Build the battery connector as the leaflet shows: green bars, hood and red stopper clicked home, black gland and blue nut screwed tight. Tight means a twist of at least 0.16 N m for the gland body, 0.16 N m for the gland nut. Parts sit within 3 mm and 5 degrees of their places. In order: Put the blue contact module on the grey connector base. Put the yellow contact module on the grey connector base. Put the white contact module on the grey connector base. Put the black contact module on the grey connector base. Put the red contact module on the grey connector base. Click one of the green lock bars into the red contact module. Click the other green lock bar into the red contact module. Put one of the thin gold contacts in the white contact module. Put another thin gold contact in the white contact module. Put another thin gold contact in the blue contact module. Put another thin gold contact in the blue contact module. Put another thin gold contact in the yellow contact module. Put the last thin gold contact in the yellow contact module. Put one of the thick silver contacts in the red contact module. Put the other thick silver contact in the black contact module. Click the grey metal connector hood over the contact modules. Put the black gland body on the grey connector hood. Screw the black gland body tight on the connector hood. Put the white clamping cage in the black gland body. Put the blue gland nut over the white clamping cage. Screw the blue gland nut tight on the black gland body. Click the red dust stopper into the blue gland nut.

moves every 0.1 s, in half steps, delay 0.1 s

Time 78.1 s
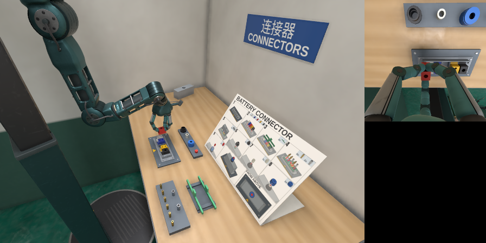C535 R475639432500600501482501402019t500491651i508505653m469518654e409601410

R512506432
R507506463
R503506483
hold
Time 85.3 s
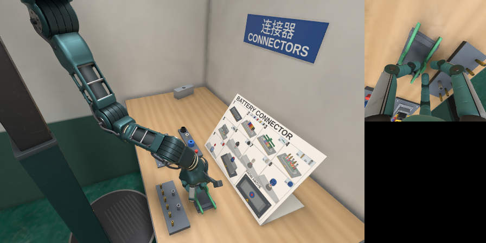C535 R507650350500600500406500466025t500479652i518510653m482510652e437590383

Ri491495500m509495500
Ri494496499m506497499
Rt500503500i493496498m508495498
Rt500505499i491495496m511494496
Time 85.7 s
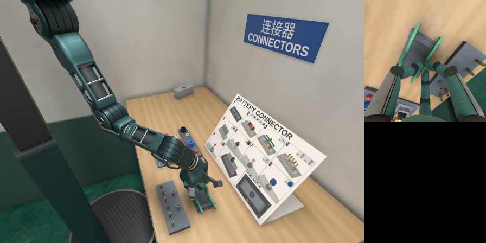C535 R507650350500600500406500466009t500486653i510506654m490506654e437590383

Rt500507498i489494495m512493495
Rt500509496i489494494m511494494
Rt500511494i489494494m510494493
Rt500513492i490494493m507496494
hold
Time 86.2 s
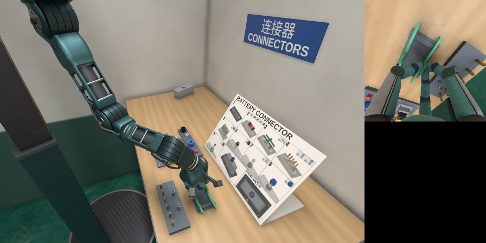C535 R507650350500600500406500466003t500486654i507504653m494504653e437590383

hold
R501490502t500502499i501501500m499500500
R501480502t500504500
R500470500t500506499i502501501m500500501
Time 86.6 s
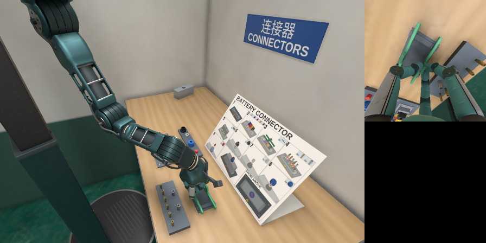C535 R507649350500600500406500466004t500486653i507504652m493504652e437590383

R497464504t500509498
R489464523t500511496i500500501
R477468549t500512494i498499500m502499499
R464476579
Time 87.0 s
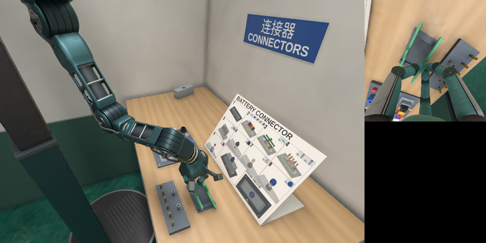C535 R506643352500600500406500466006t500486654i509505653m492505654e436591385

R454482599
R450488610
R450490610
R450494610
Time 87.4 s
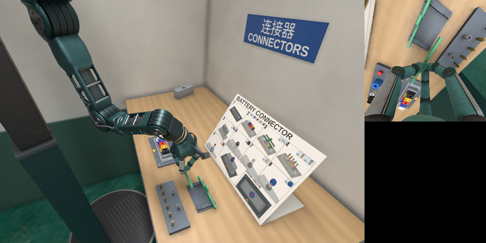C535 R498638371500600500406500466005t500487654i508505654m492505653e425597396

R450496610
R450498610
R448500611
R448502611
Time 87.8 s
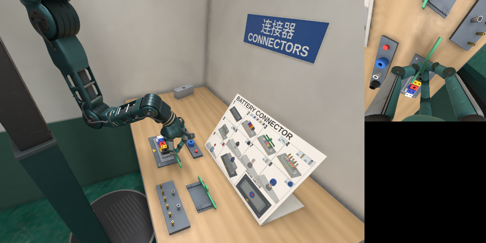C535 R487637394500600499406500466005t500487654i508505654m492505653e411601406

R452504605
R464506579
R477506551
R489506527
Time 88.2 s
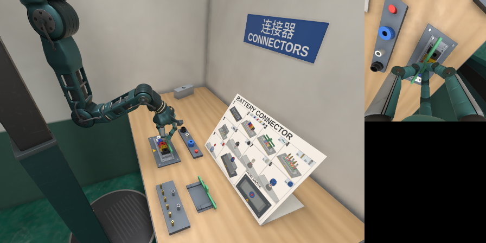C535 R478638415500600499406500466005t500487654i508505654m492505653e399602409

R495504513
hold
hold
hold
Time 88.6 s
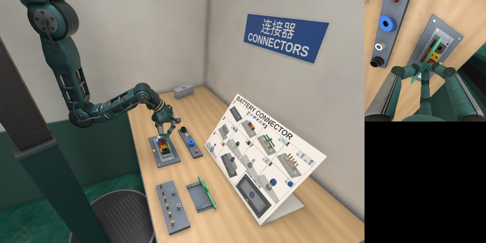C535 R476639419500600500406500466005t500487654i508505654m492505653e397601409

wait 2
R502506499499500498500
R504512500500502496500
R503518501500502496500
R500518500
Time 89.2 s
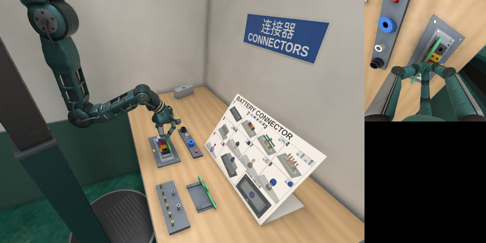C535 R477640419502600500406502466005t500487654i508505654m492505653e396601409

R497516499
R496512497
R497510499
R497508499
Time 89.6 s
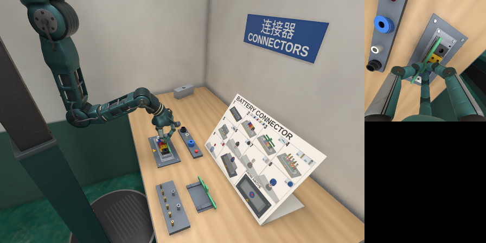C535 R476644419502600500406502467005t500487654i508505654m492505653e394601409

R500506500
R500506500
R500508500t500501499i499499499
R500510500t500502497i498499497m502499498
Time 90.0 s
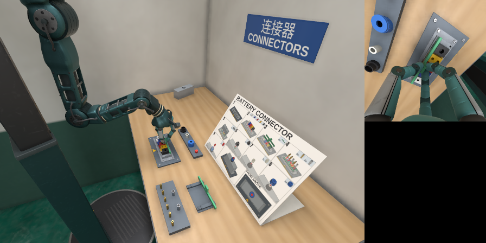C535 R476645419502600500406502467005t500487654i508505654m492505653e394601408

Rt500504496i497498496m503498497
Rt500507495m504498497
Rt500509495i496498497
Rt500512496i495497499m504498498
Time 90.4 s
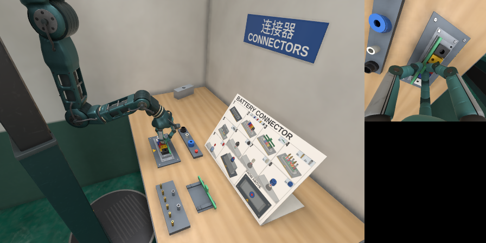C535 R476646419502600500406502467005t500486652i508505651m493504652e394601408

Rt500499500i502501501m501499500
Rm503498501
Rt500505498i494497497m506497497
Rt500517492i481489488m518490487
Rt500526485i471483476m528484474
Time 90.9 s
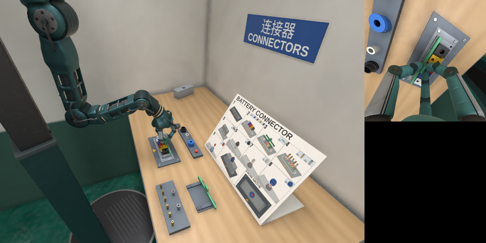C535 R476646419502600500406502467006t500484652i508505652m493504653e394601408

Rt500528483i471483474m530483472
Ri471483474m529483473
Rm529483474
hold
